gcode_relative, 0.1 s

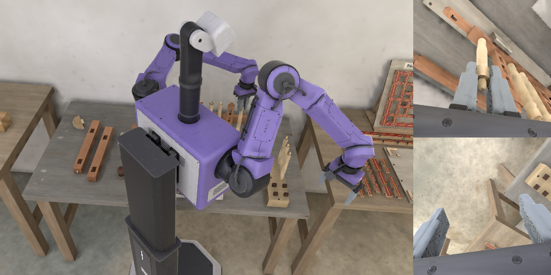R 353 -414 390, 0 0 -100, 0 100 0, 94. L 548 173 282, -1 0 -100, -97 26 1, 17. Base. Camera -478 -581 1276, 52 49 -69, 73 -68 7

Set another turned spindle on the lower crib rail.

T2 G91 G1 X-0.8 Y1.1 Z-1.0 A0.0 B0.0 C0.0 S34.4
